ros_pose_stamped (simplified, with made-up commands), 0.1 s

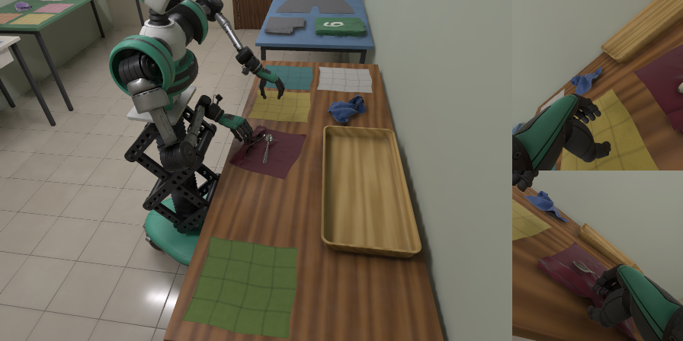R 294 18 813, 35 -6 -94, 92 -14 35, 28, tips 15 25 125, 21 69 125, 4 69 125, -13 69 122, -27 71 110. L 377 269 877, 9 0 -100, -100 -2 -9, 50, tips 15 -14 124, 21 -79 125, 4 -79 125, -12 -80 122, -28 -82 109. Base. Camera 566 -1150 1680, -14 74 -66, 99 16 -3
right_pose: {position: {x: 0.2937, y: 0.0177, z: 0.8126}, orientation: {x: 0.746, y: 0.641, z: 0.116, w: 0.137}}
right_gripper: {position: 0.0284}
right_thumb: {thumb_x: 0.0147, thumb_y: 0.0253, thumb_z: 0.1246}
right_index: {index_x: 0.0211, index_y: 0.0686, index_z: 0.1250}
right_middle: {middle_x: 0.0038, middle_y: 0.0687, middle_z: 0.1252}
right_ring: {ring_x: -0.0126, ring_y: 0.0692, ring_z: 0.1220}
right_little: {little_x: -0.0271, little_y: 0.0710, little_z: 0.1096}
left_pose: {position: {x: 0.3775, y: 0.2692, z: 0.8774}, orientation: {x: -0.712, y: 0.700, z: -0.029, w: 0.032}}
left_gripper: {position: 0.0500}
left_thumb: {thumb_x: 0.0153, thumb_y: -0.0141, thumb_z: 0.1243}
left_index: {index_x: 0.0210, index_y: -0.0793, index_z: 0.1254}
left_middle: {middle_x: 0.0042, middle_y: -0.0790, middle_z: 0.1254}
left_ring: {ring_x: -0.0124, ring_y: -0.0797, ring_z: 0.1215}
left_little: {little_x: -0.0276, little_y: -0.0819, little_z: 0.1092}
base: {forward: 0.0000, left: 0.0000, turn_left: 0.000}

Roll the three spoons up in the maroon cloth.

right_pose: {position: {x: 0.2901, y: 0.0179, z: 0.8121}, orientation: {x: 0.751, y: 0.640, z: 0.106, w: 0.123}}
right_gripper: {position: 0.0292}
right_thumb: {thumb_x: 0.0147, thumb_y: 0.0245, thumb_z: 0.1246}
right_index: {index_x: 0.0211, index_y: 0.0696, index_z: 0.1250}
right_middle: {middle_x: 0.0038, middle_y: 0.0682, middle_z: 0.1251}
right_ring: {ring_x: -0.0126, ring_y: 0.0687, ring_z: 0.1219}
right_little: {little_x: -0.0272, little_y: 0.0714, little_z: 0.1096}
left_pose: {position: {x: 0.3775, y: 0.2690, z: 0.8774}, orientation: {x: -0.712, y: 0.700, z: -0.029, w: 0.032}}
left_gripper: {position: 0.0503}
left_thumb: {thumb_x: 0.0155, thumb_y: -0.0138, thumb_z: 0.1243}
left_index: {index_x: 0.0210, index_y: -0.0795, index_z: 0.1254}
left_middle: {middle_x: 0.0044, middle_y: -0.0791, middle_z: 0.1253}
left_ring: {ring_x: -0.0121, ring_y: -0.0795, ring_z: 0.1216}
left_little: {little_x: -0.0276, little_y: -0.0820, little_z: 0.1091}
